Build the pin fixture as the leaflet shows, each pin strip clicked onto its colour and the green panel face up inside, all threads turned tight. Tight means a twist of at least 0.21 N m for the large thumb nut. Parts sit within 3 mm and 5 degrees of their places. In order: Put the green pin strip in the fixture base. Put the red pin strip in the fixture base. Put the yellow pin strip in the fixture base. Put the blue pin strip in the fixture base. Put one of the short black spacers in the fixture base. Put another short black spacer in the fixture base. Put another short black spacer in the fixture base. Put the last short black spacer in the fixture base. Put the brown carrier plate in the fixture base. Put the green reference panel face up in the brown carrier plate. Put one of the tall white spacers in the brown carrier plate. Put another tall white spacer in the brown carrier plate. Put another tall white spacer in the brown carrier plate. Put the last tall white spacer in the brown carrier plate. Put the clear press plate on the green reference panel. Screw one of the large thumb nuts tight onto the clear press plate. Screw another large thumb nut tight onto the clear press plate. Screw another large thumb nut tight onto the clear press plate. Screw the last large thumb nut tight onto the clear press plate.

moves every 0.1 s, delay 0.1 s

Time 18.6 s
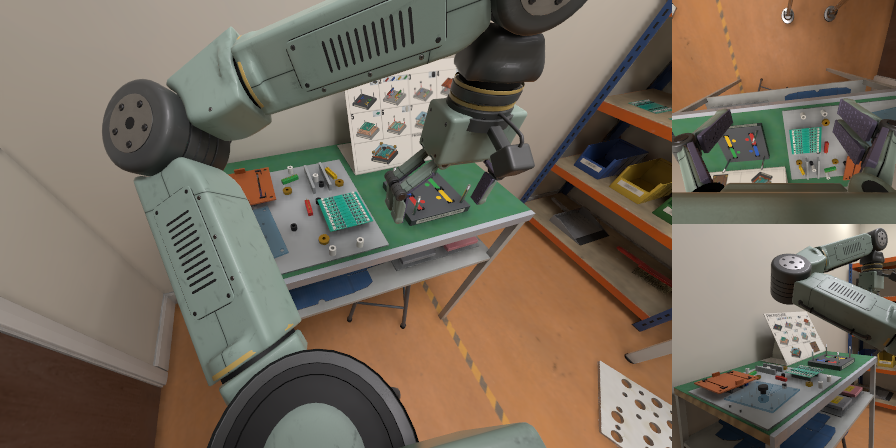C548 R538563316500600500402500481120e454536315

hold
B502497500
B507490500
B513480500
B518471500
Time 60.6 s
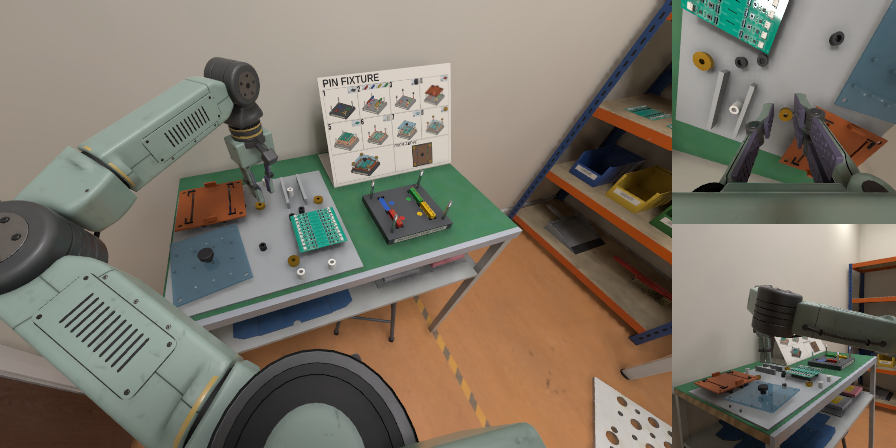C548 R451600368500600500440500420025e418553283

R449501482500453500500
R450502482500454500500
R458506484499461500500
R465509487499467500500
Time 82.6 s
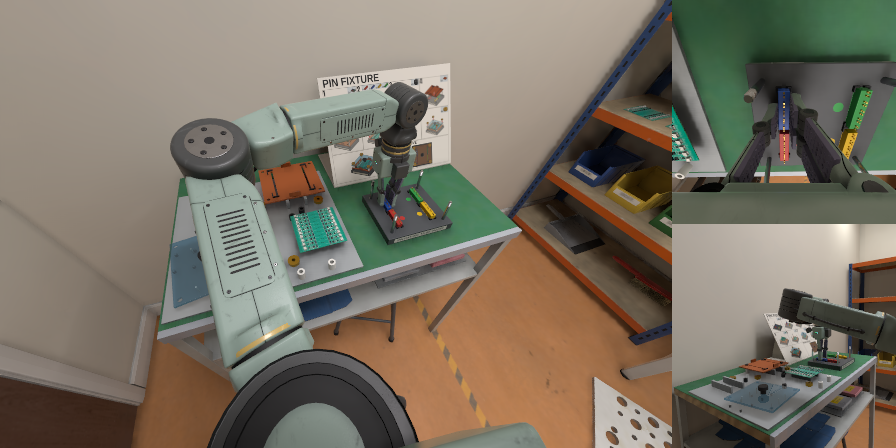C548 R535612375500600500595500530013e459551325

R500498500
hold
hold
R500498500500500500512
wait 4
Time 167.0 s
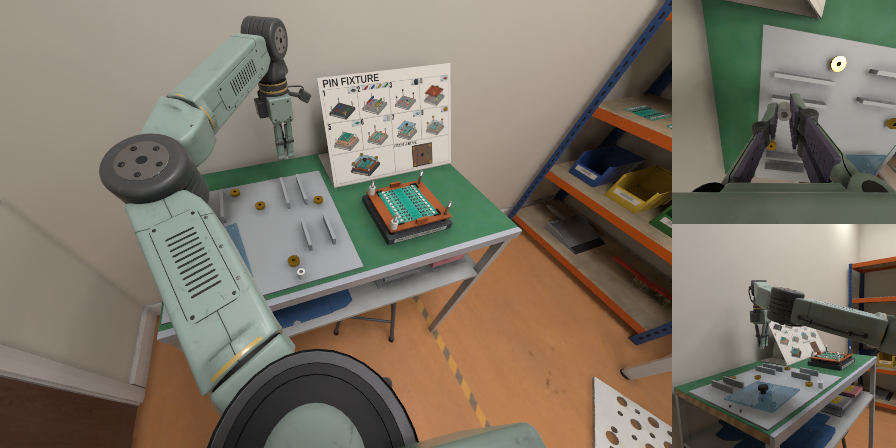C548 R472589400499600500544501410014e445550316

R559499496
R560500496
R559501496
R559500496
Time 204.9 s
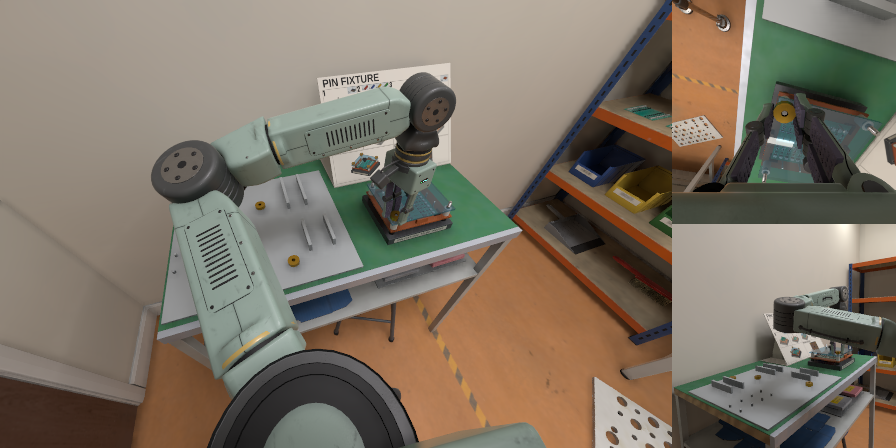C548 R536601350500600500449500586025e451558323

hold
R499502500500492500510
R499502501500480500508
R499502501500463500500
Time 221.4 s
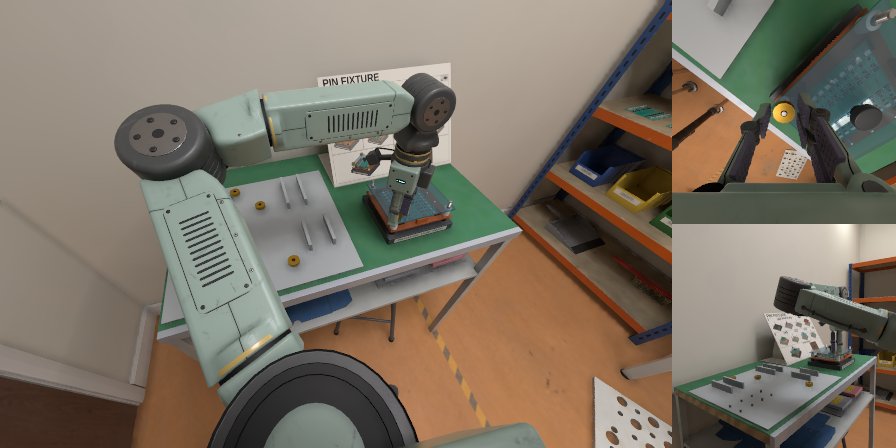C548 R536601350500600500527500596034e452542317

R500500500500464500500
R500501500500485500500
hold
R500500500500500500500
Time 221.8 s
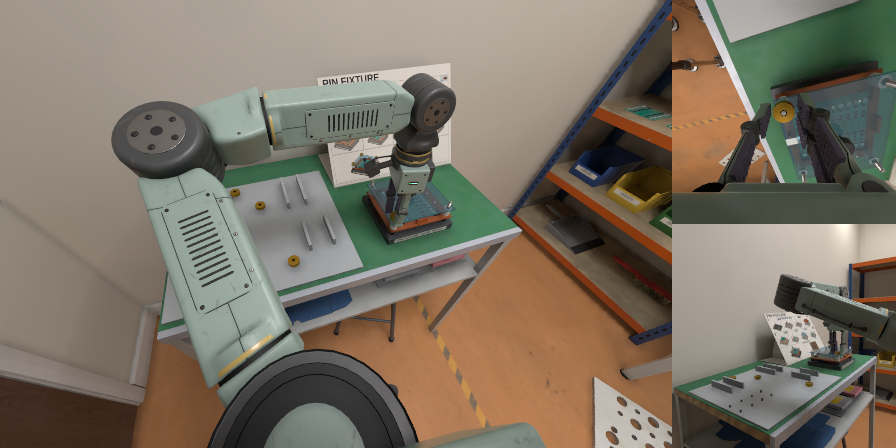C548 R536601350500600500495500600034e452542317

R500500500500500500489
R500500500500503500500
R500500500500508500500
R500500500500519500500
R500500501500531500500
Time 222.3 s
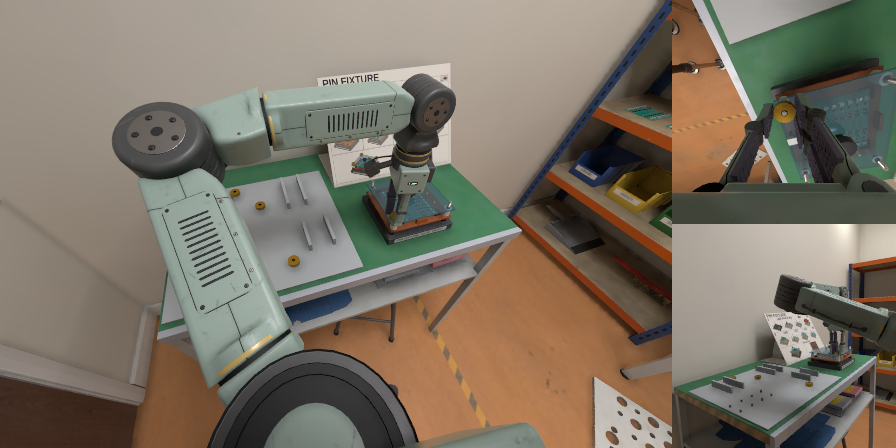C548 R536601350500600500502500600026e451543318

R500500501500545500500e499518507
R500500501500554500495
R500500500501558500500
R500500500501560500500
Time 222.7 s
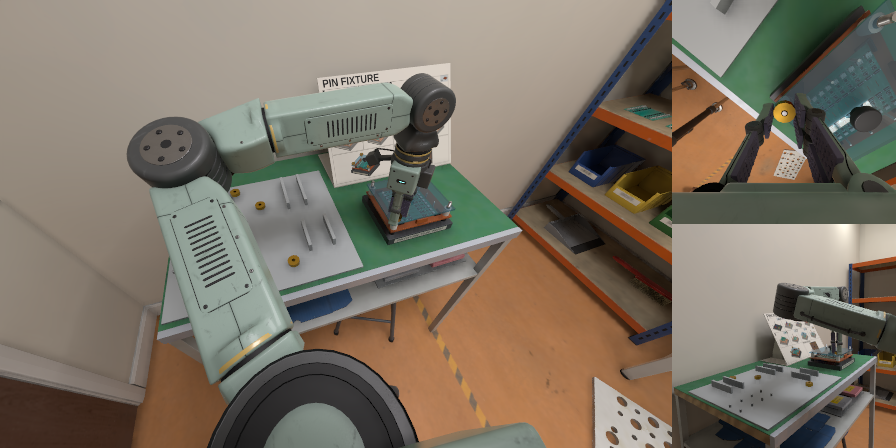C548 R536601350500600500563501578026e451550320

R500500500500560500500e499520506
R500500500500559500500e500516505
R500500500500559500500e499502500
R500500500500560500500
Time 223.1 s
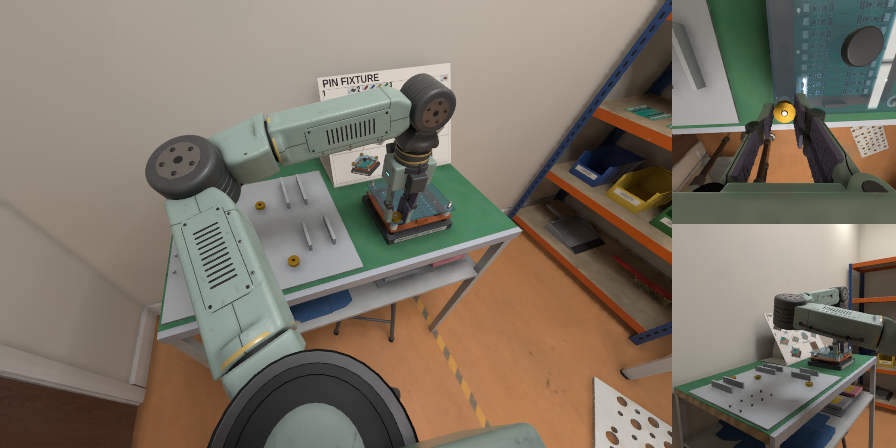C548 R536601350500600500600500505026e451555322

R500500500500559500500e500497499
R500500500500559500500e499498499
R500500499500560500500
R499500499500560500500e500501500
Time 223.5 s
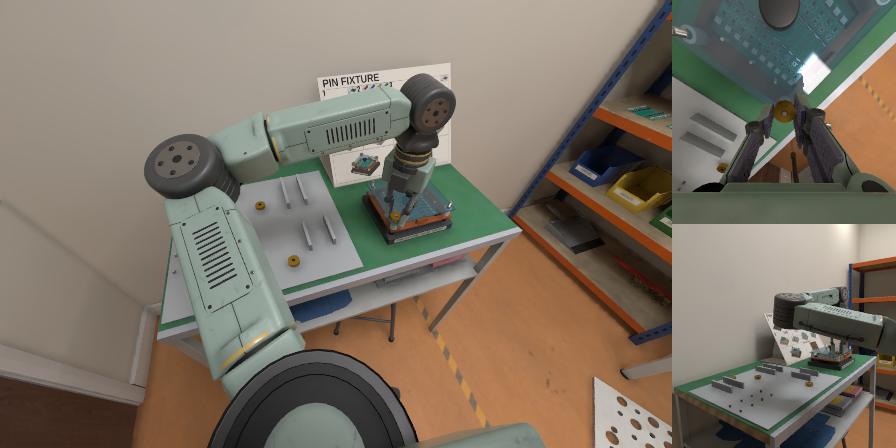C548 R536601350500600500570500429026e451556322

R499500499500559500500e500498499
R499500499500559500500e500500500
R499500499500560501500e500496499
R499500499500560501500
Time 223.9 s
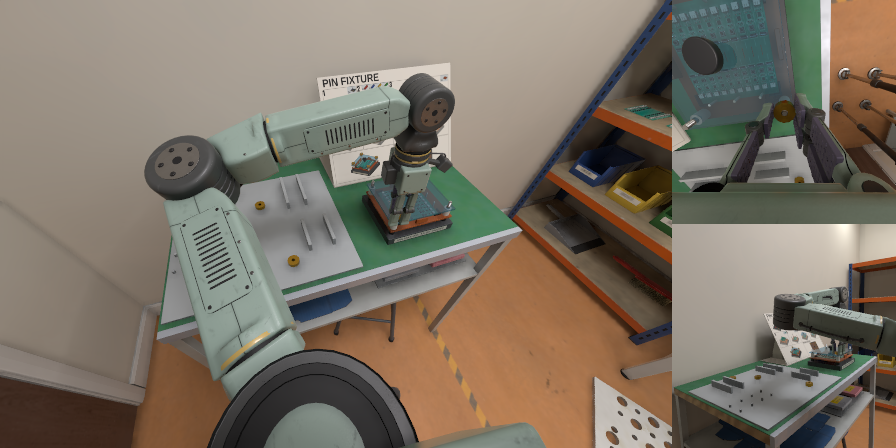C548 R536601350501600500493500400025e451555322

R499500499500559501500e500500500
R499500500500560500500e499498499
R499500500500559500500
R499500500500560500500e500501500
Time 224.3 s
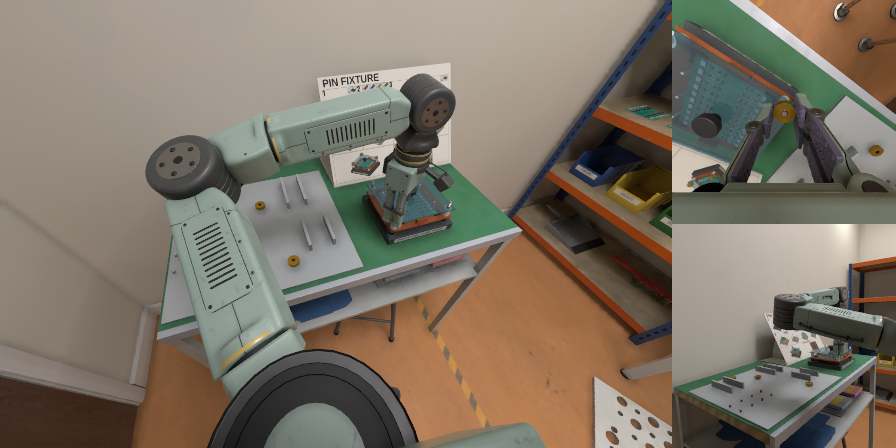C548 R536601350500600500421500439025e451556322

R498500500501560500500e500498499
R498500500501559500500
R499500500501559500500e500497499
R499500500500560500500
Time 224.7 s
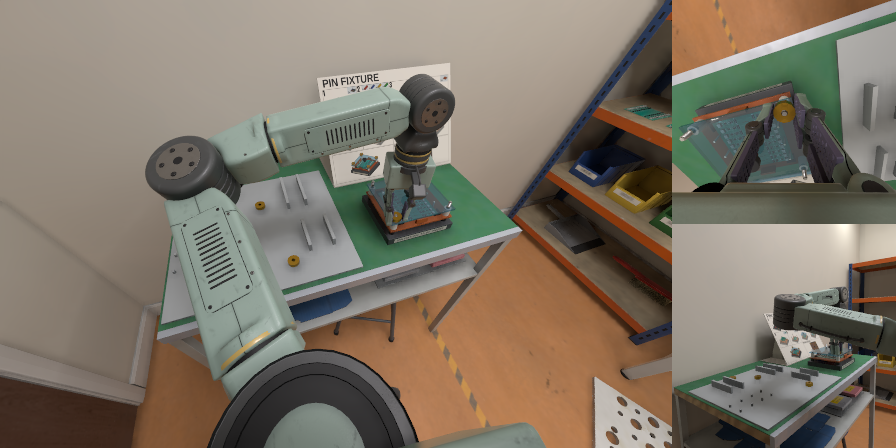C548 R536601350500600500402500518025e451556322

R499500501500559500500e499505501
R499500501500556500500
R499500501501535500500
R499500501501514500500
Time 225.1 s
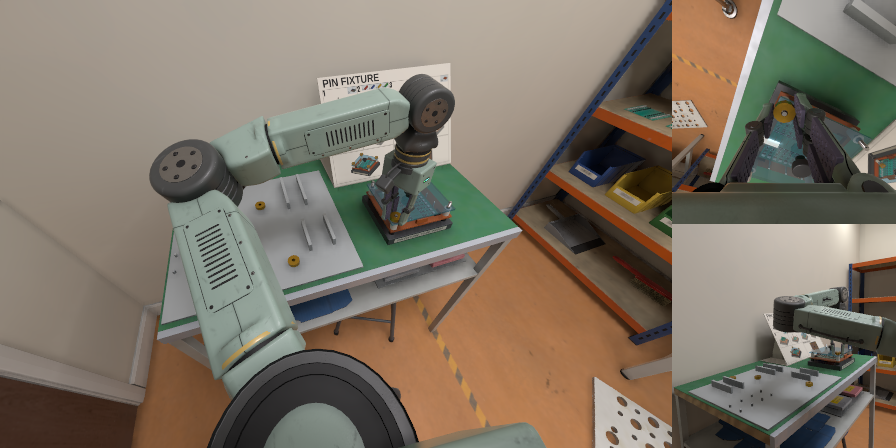C548 R536601350500600499444501583025e451559323

hold
hold
R499500501500491501510
R499500501500480501508
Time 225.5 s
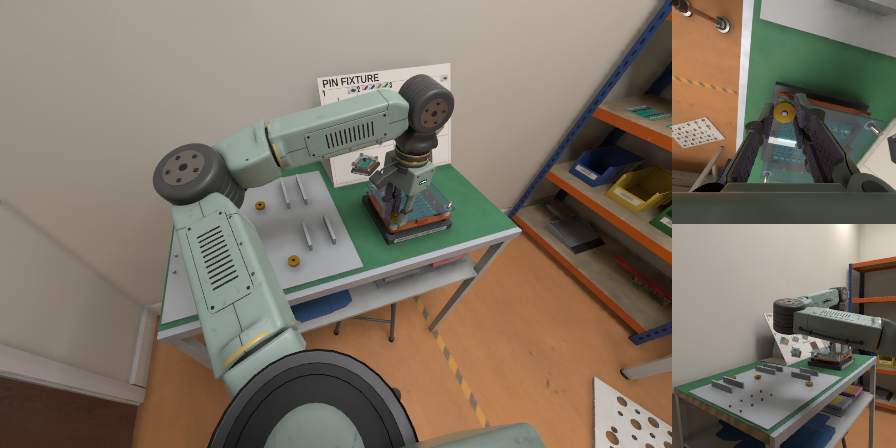C548 R536601350500600500448500585025e451558323

R499500501500463500500
R500500500500449500500
R500500500500443500500
R500500500500442500500
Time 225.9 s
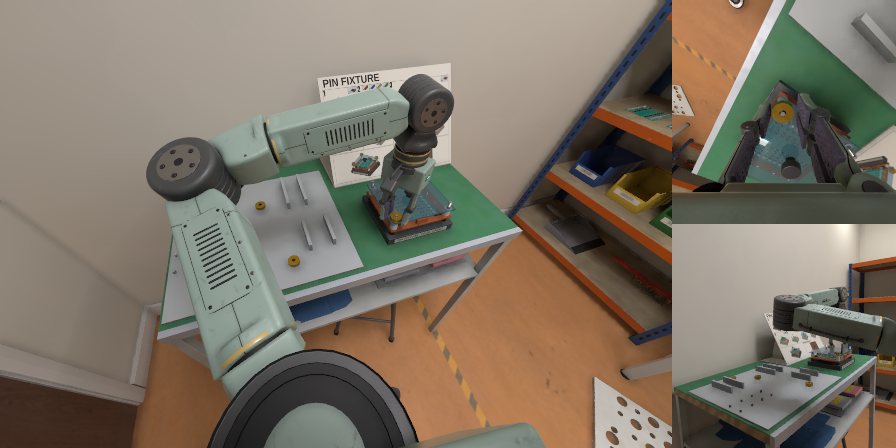C548 R536601350500600500410500544034e451553321

R500500500500442500500
R500500500500440500500
R500500500500441500500
R500500500500441500500e501489496
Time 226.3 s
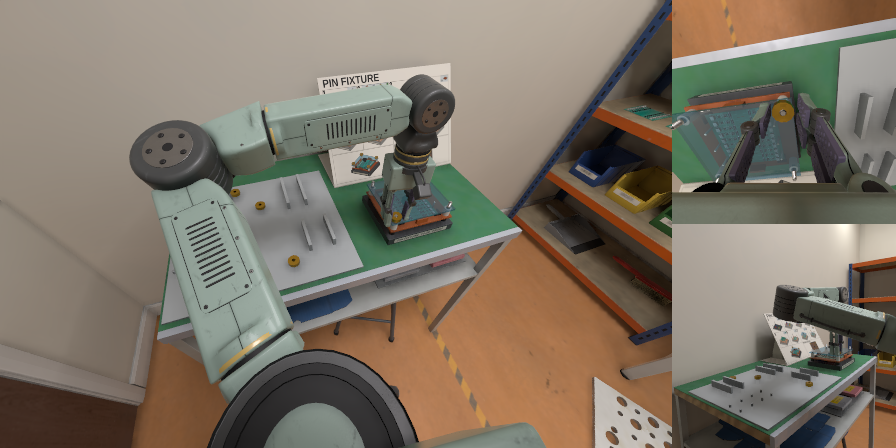C548 R536602350500600500407500463034e451546319

R500500500500442500500e500496498
R500500500500441500500e500497499
R500499500500441500500e499501500
R501499500500441499500e499501500
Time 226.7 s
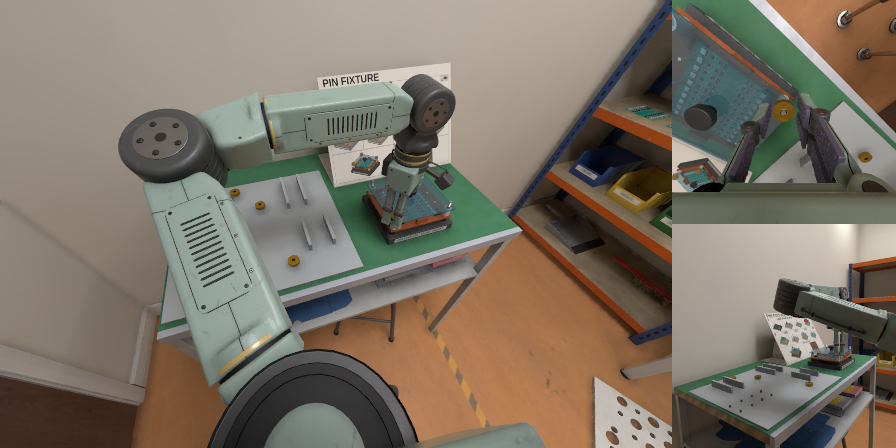C548 R536602350499600500464500407034e451545318

R501500500500441499500e499505501
R500500500500441500500
R500500500500442500500e500502501
R500500500500441500500e500499500
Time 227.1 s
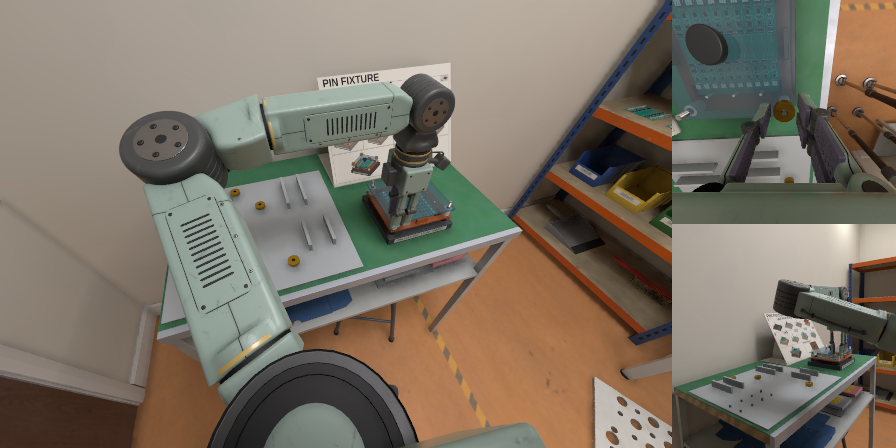C548 R536601350500600500546500411034e451544318

R500501500499442500500e499503501
R499500500499442500500e500498499
R500500500500441500500e500498499
R500500500500441500500e500501500
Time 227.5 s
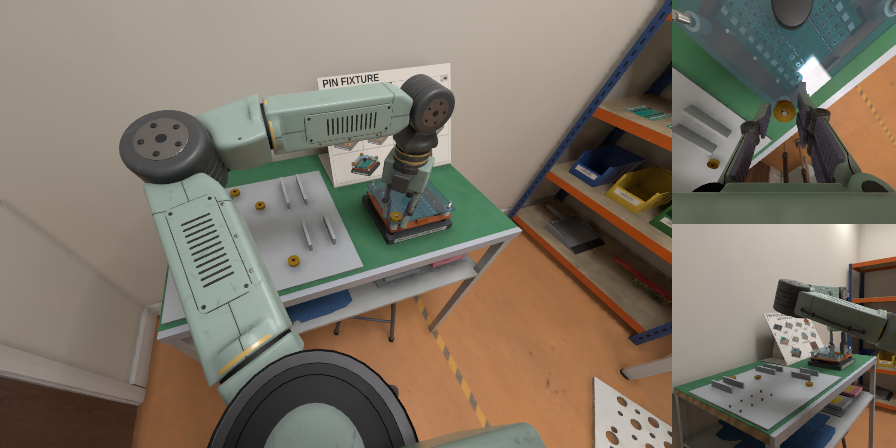C548 R536601350500600500596500473034e451544318

R500500500500441500500e500500500
R500500500500441500500e500504502
R500500500500442500500
R500500500500446500500e501504502
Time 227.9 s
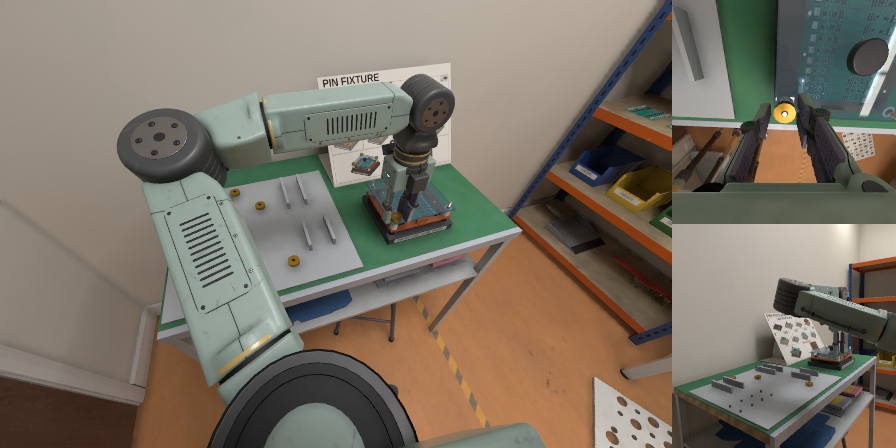C548 R536602350500600500584500554034e451545318

R500499500500465500500
Re500508503
R500500500500498500500
hold
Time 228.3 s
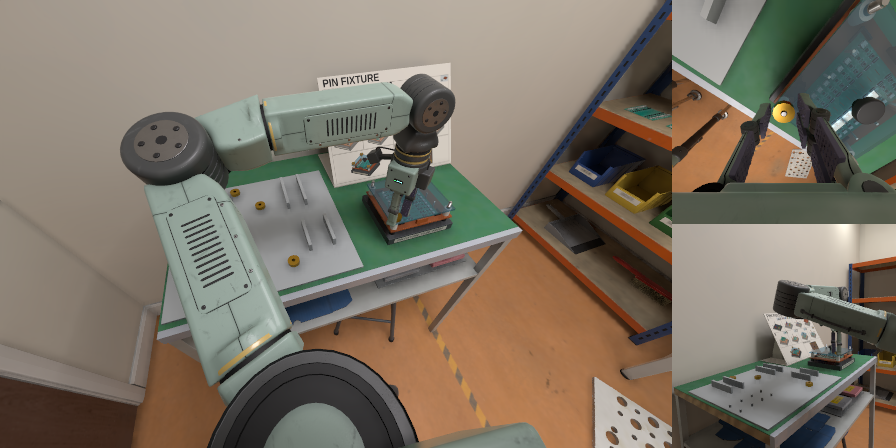C548 R536601350500600500555500583034e451547319

R500500500500500500466
R500500500500501500500
R500500500500504500500
R500501500500515500500
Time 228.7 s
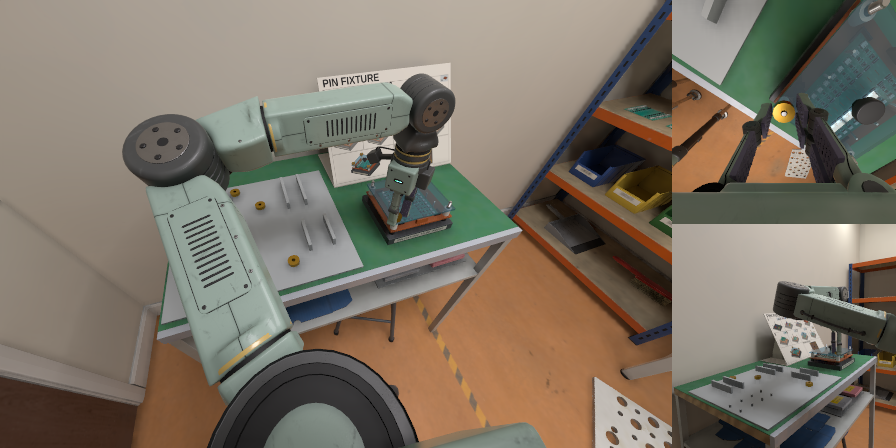C548 R536601350500600500556500583027e451547319

R500501500500528500500
R500500500500542500500
R500500501500553500500
R500500501500558500500
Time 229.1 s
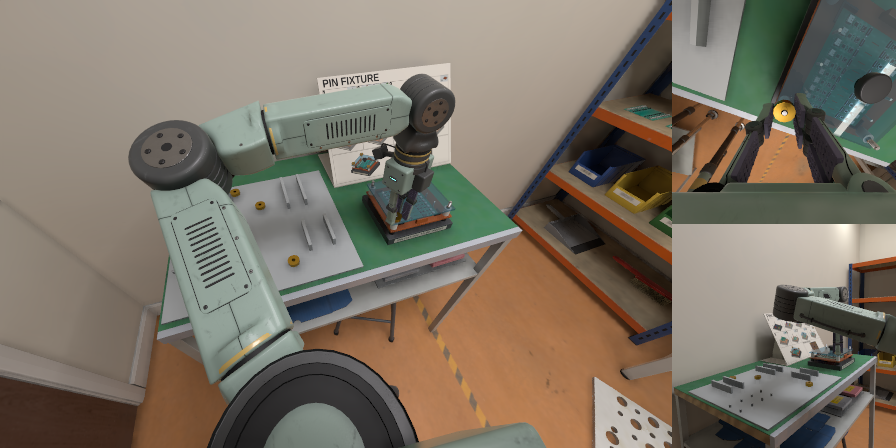C548 R536601350500600500587500550025e451551320

R500500500500558500500
R500500500500559500500e500506502
R500500500501558500500
R500500500501559500500
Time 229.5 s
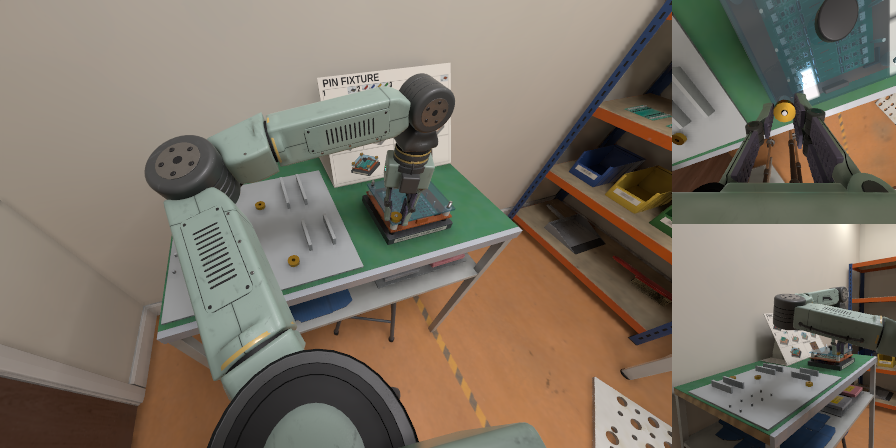C548 R536601350500600500595500469025e451555322

R500500500500558500500e499498499
R500500500500559500500
R500500500500559500500e500499500
R500500500500559500500e500496499
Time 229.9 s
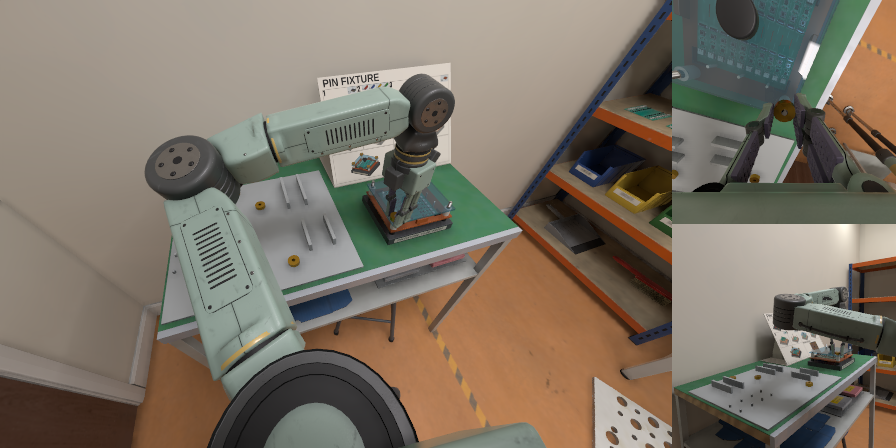C548 R536601350500600500542500409025e451556322

R500500499500559500500
R500500499501559500500e499499499
R500500499500560500500e499498499
R499500499500560501500
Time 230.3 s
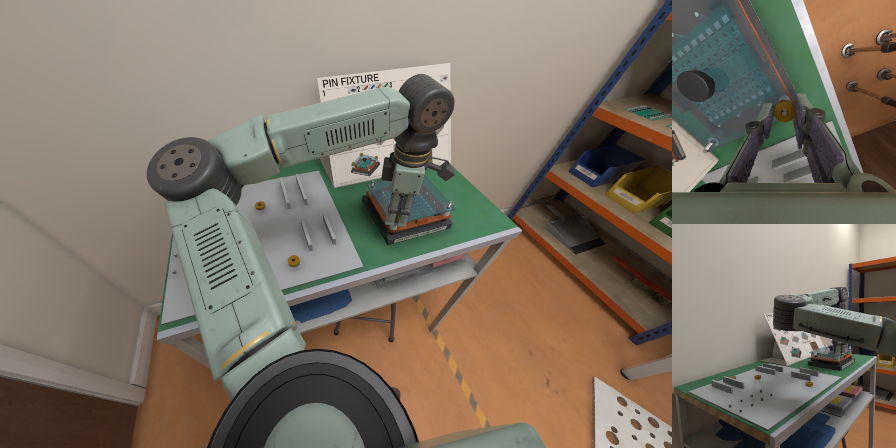C548 R536601350501600500461501408026e451555322

R498500500500559501500e501502501
R498500501500560500500e500498499
R499500501500560500500
R499500499500559501500e499497499
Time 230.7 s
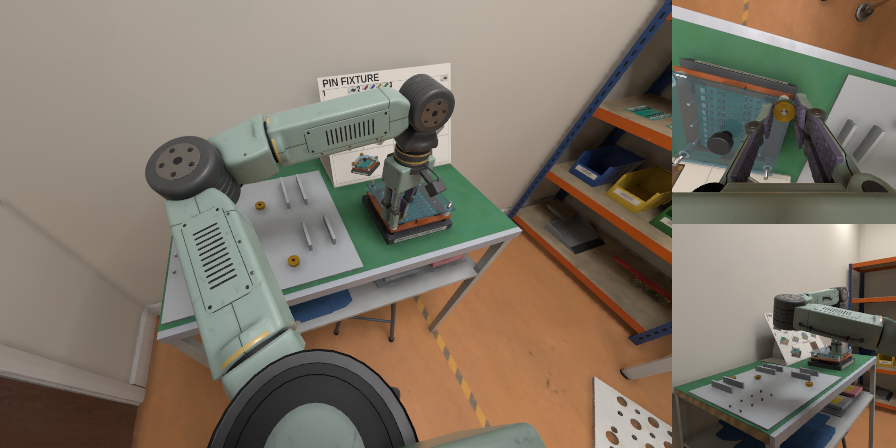C548 R536601350501600500406501466026e451556322

R499500500501559501500
R499500501501551500500e501502501
R499500501500540500500
R499500500500523500500
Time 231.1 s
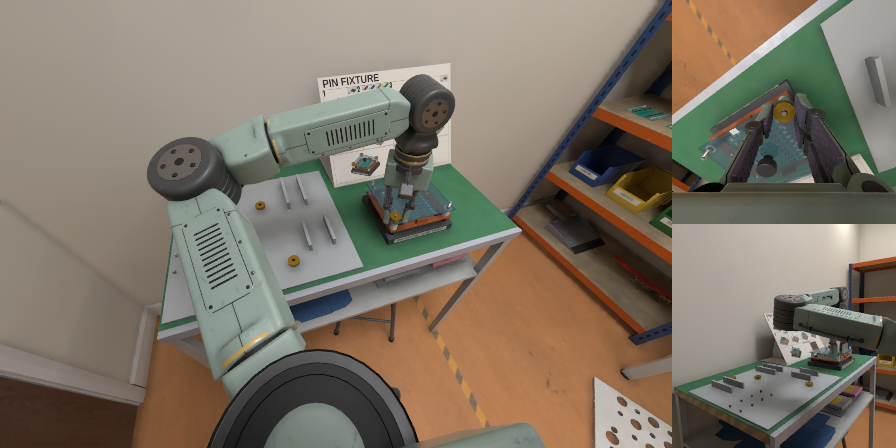C548 R536601350500600500408500539026e451557322

hold
hold
hold
R499500500500501501511
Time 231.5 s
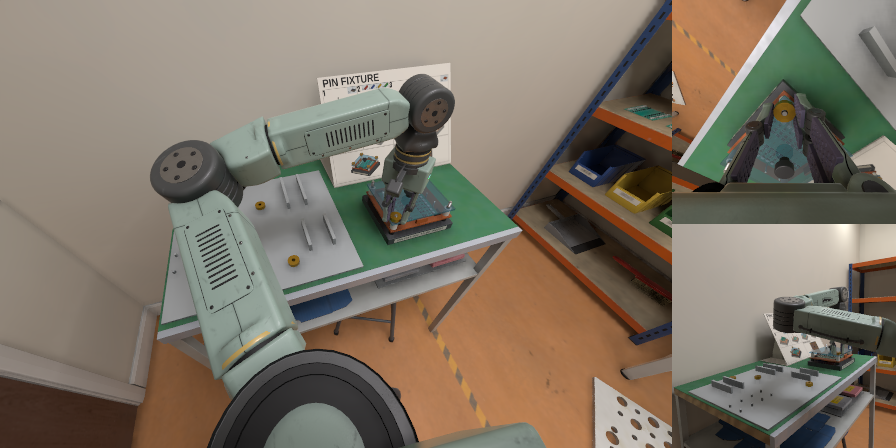C548 R536601350500600500414501551025e451557323

hold
hold
hold
hold
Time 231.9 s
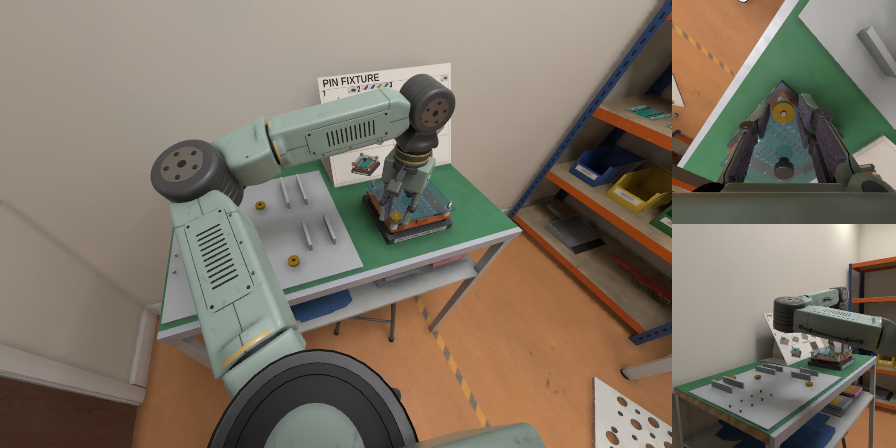C548 R536601350500600500414500552036e451557323

hold
R500496500e499494498
R500490500e500482495
R499480500500498500500e499475492
R496469499500496500500e498476491
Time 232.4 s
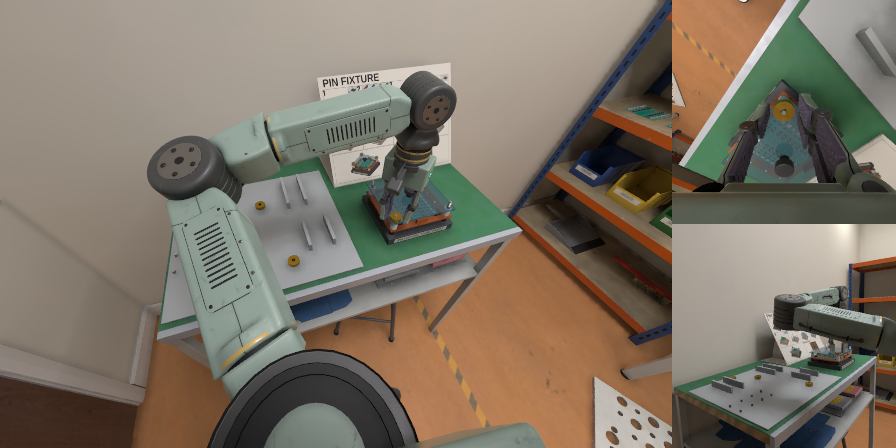C548 R536599350500600500414500552036e452551321

R491468497500490499500e495480489
R483475494500482500500
R473486491500471500500
R463494488500461500500e470493473
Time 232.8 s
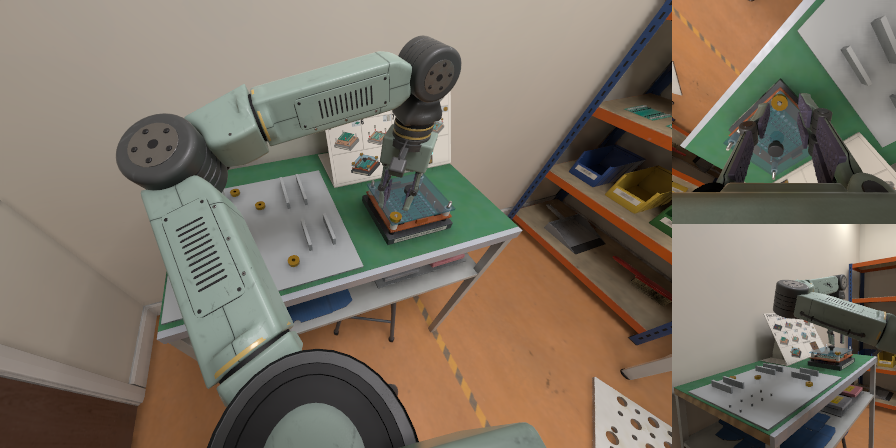C548 R531587348500600500406500534036e447544314

R458498486500455500500e466496468
R455500485499452500500e466493462
R455501485499451500500
R453501484499449500500
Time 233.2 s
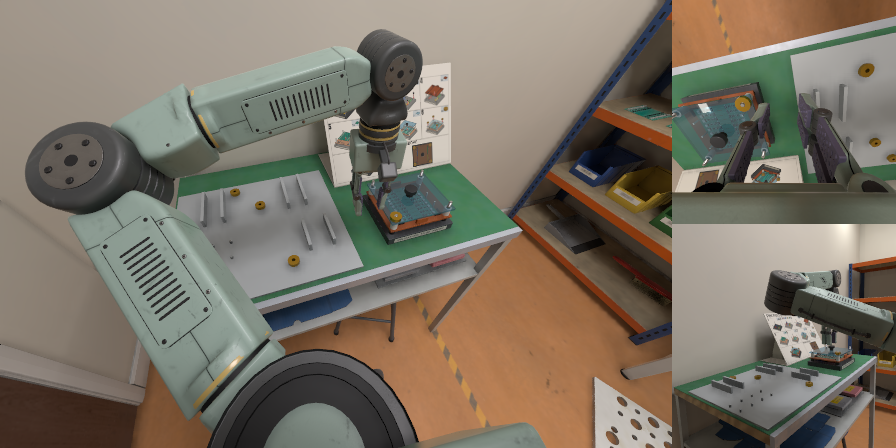C548 R513586342500600500404500471036e432541299

R453506484499449500500e472494453
R454514485500450500500e473501454
R455524485499451500500e475508456
R455533484499451500500e475520460
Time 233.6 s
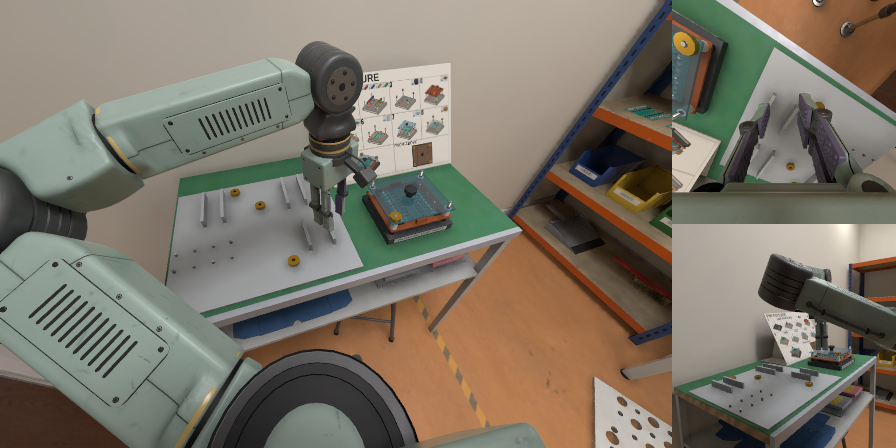C548 R494591336500600501447501415036e421541279

R460538486499457501500e479521465
R468537489500465501500
R477531492500474501500
R487520496500486500500
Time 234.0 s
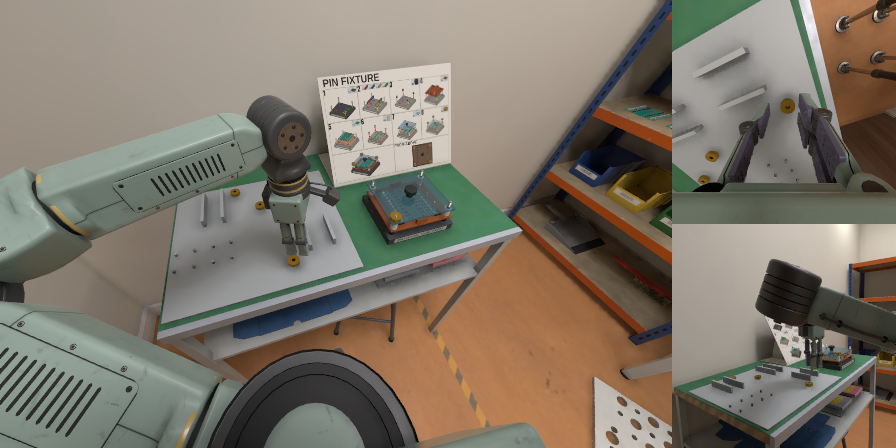C548 R479605331500600500502500400036e414548266

R494512498500493500500
hold
hold
hold
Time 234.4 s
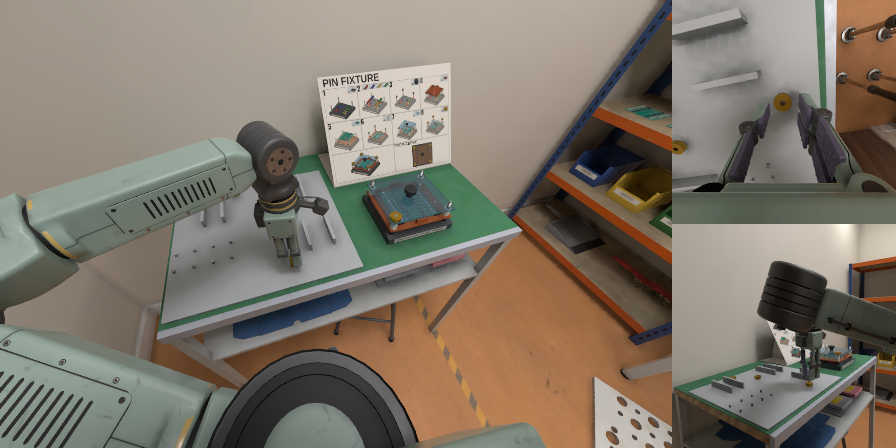C548 R477610330500600500512500401036e414549265

R500503501500501500500
R500507502
R500514502500501500500
R500517501
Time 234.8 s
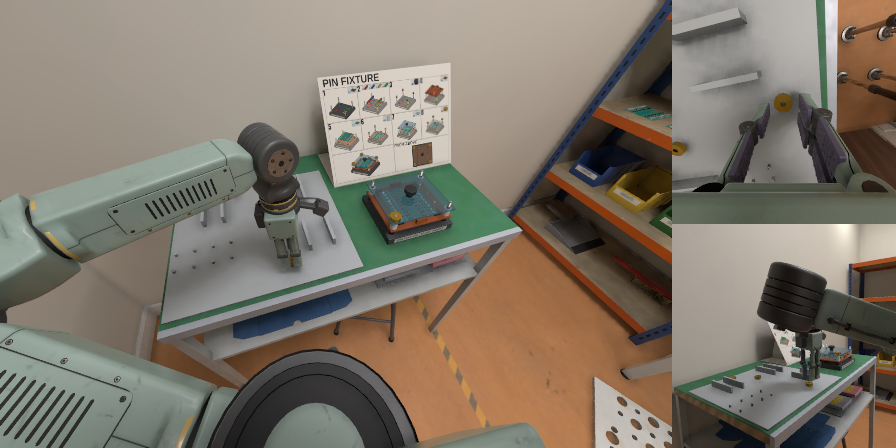C548 R477612330500600500511500401036e413550266

R500515500
R500510500
R500505500
R500502500
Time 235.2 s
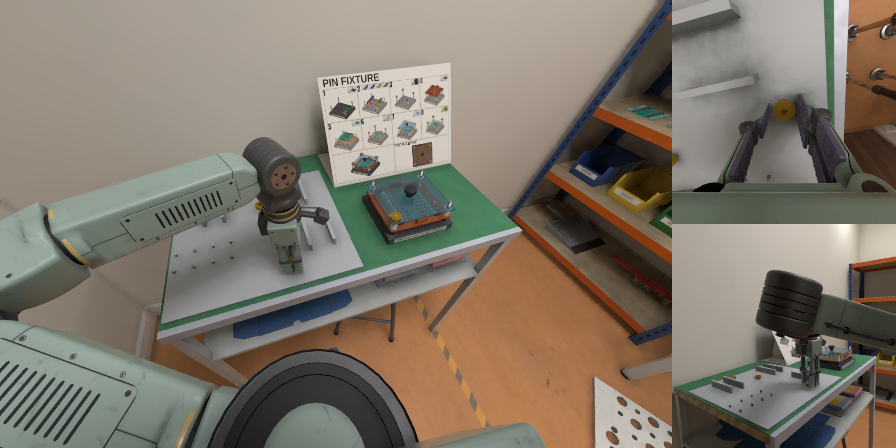C548 R477617330500600500511500401036e413552266

hold
hold
R500500500500500500464
hold
hold
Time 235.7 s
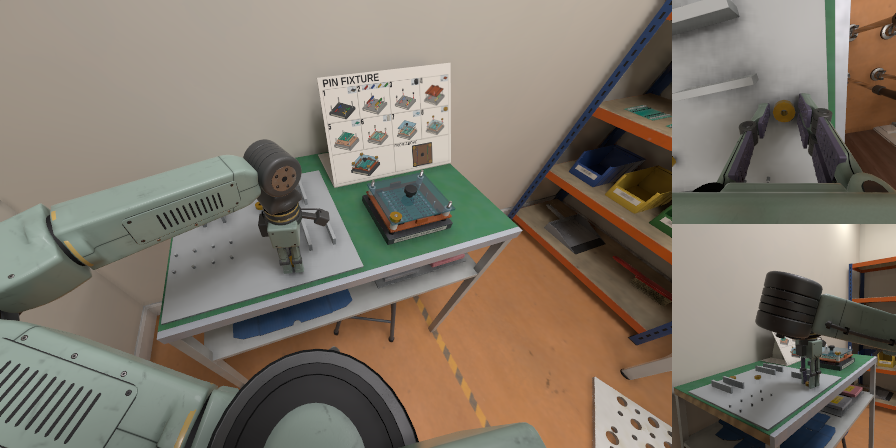C548 R477617330500600500511500401033e413552266

hold
hold
hold
hold
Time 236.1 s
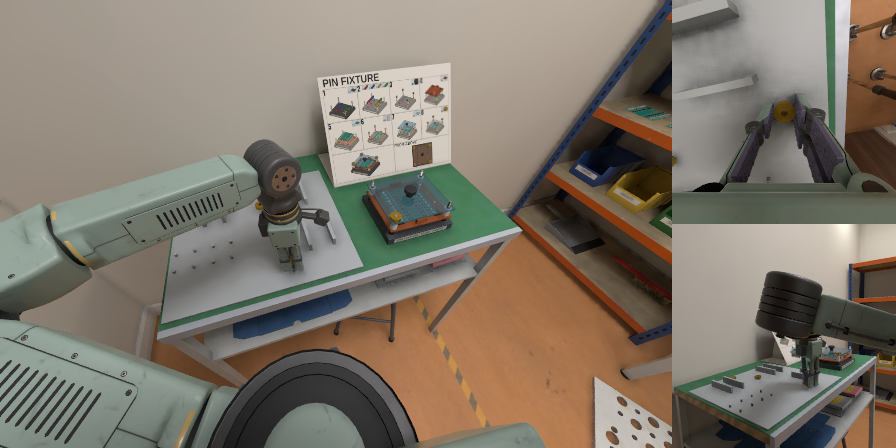C548 R477617330500600500511500401025e413552266

hold
R500496500
R500490500
R502479501500498500500
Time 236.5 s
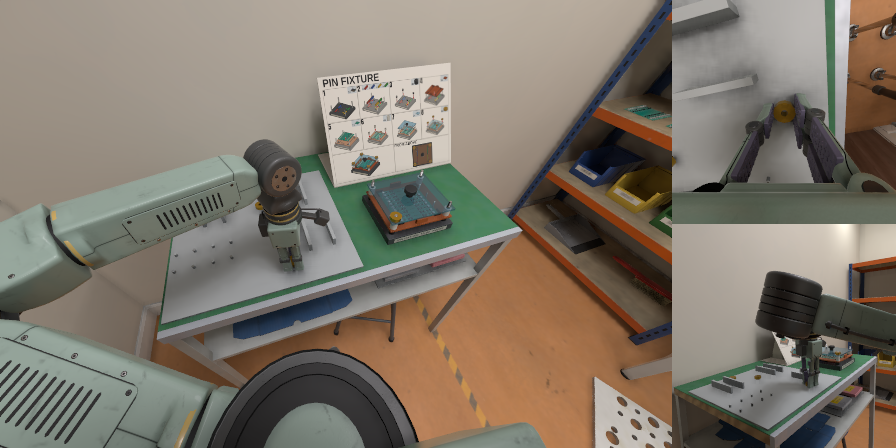C548 R477616330500600500511500401025e413551266

R507466502500494500500
R516456506500486500500e511478513
R527452509499476500500e515479526
R539459513499466500500e518485539
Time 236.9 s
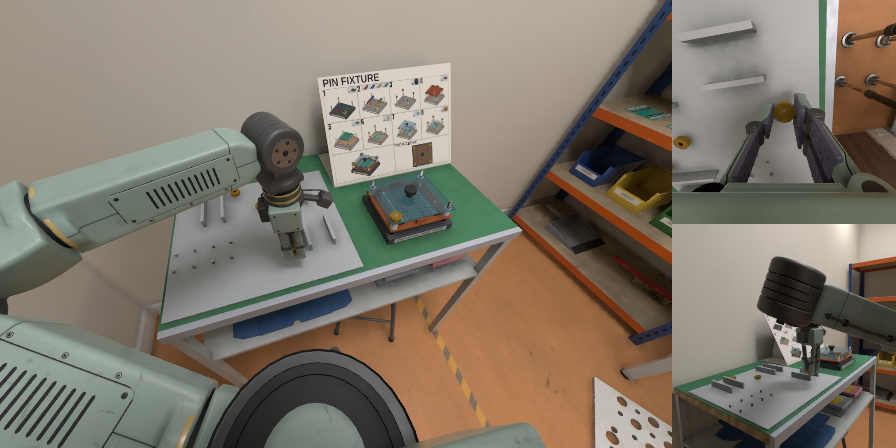C548 R481602332500600500524500403025e417544271

R549469516500456500500e523491550
R553483517500452500500e528493553
R556492518500450500500e530498554
R556499519500450500500e534500552
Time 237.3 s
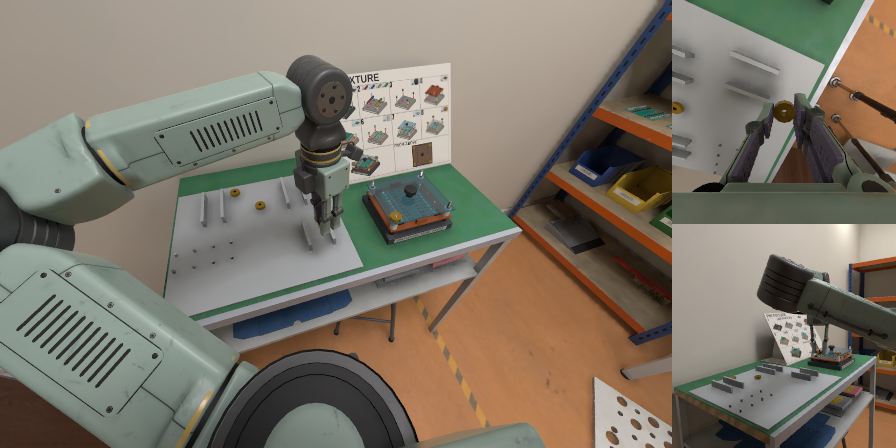C548 R501591338499600499576500435025e428540292

R556501519501449499500e537502548
R555501518501449499500e539504545
R555500518501449500500e542505542
R556501519500448500500e546502539
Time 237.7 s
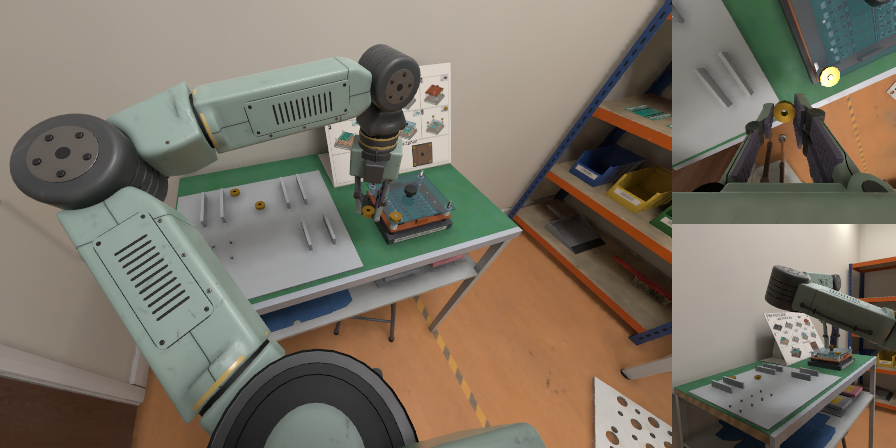C548 R524591346500600500600500501025e445541312

R555501518500450500500e548500533
R555500518501450499500e548500528
R556501518501449499500e551497523
R554501518501450500500e551503522
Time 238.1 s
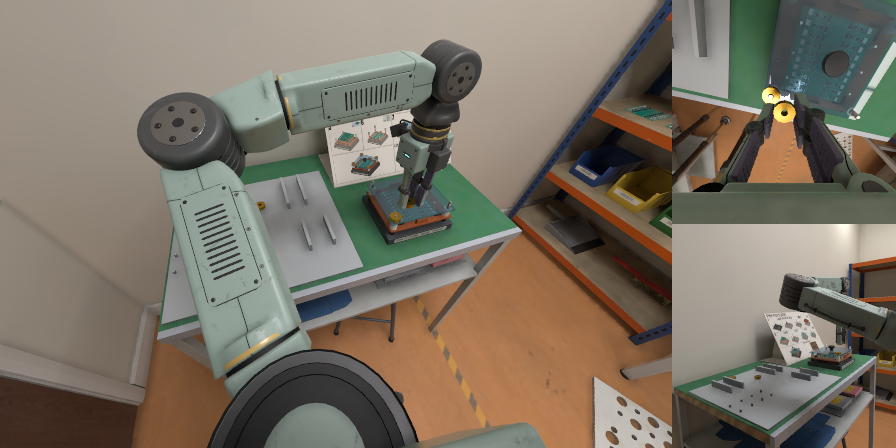C548 R547591354500600499574501567025e466541324

R550501517501453500500e549503517
R544504515501459500500e543502512
R533508512501469500500e532499506
R521510508501479499500
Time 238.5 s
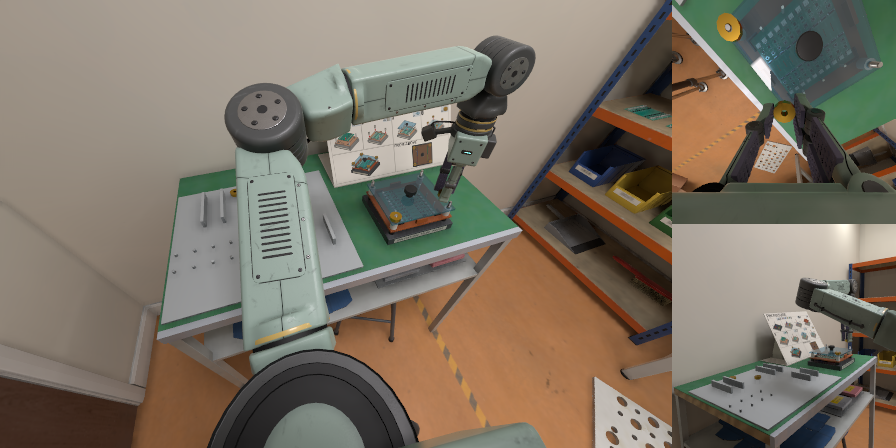C548 R567592360499600499521501598025e484541330

R510510505501489499500
R503508502
R501504501500499500500
R500501500
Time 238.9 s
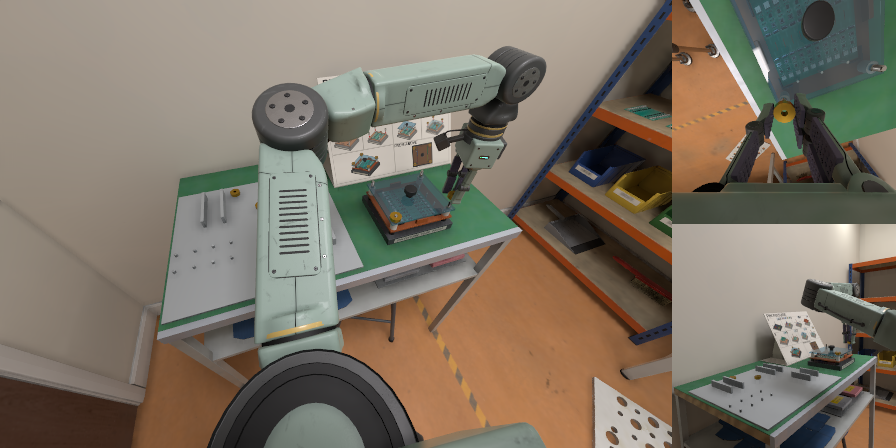C548 R571595361500600500507500600025e487542330

hold
hold
hold
R499501501
R499503501
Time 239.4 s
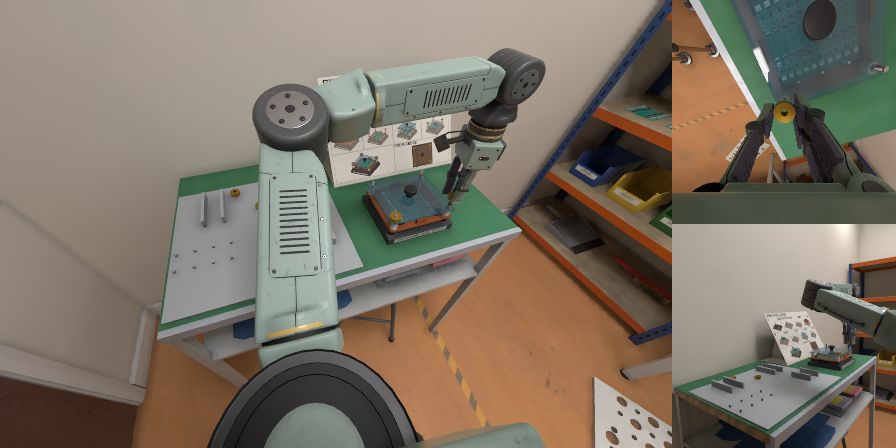C548 R571595361500600500507500600025e487542330

R499506500
R500507500
R500510500
R500512500
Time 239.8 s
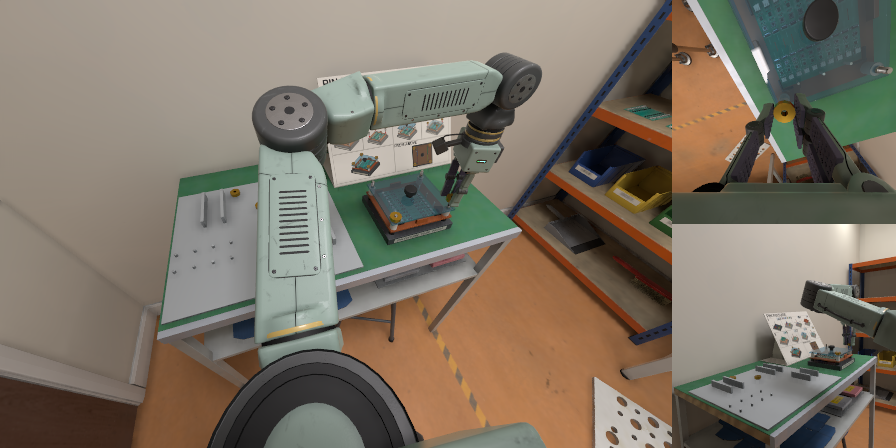C548 R571598362500600500507500600025e486543331

R500509500
hold
R499502500
hold
R499502500500502500500
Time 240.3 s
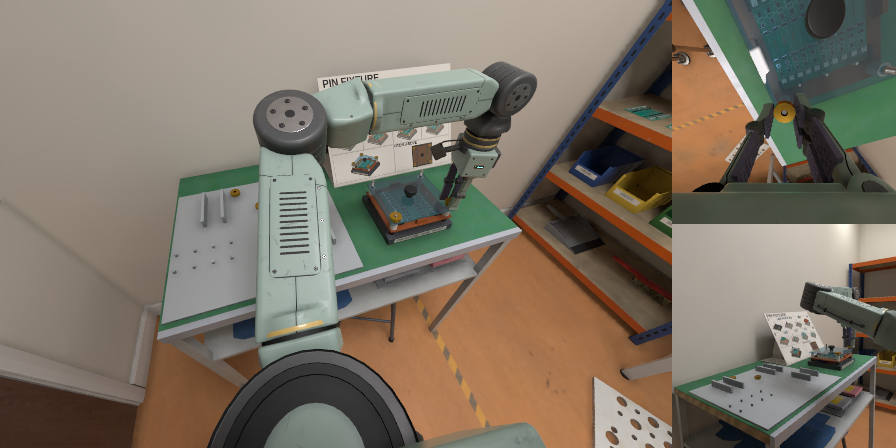C548 R571600362500600500507500600025e486544331

R499502500500514500500
R499502501500530500500
R499502501500545500500
R499502501500554500500
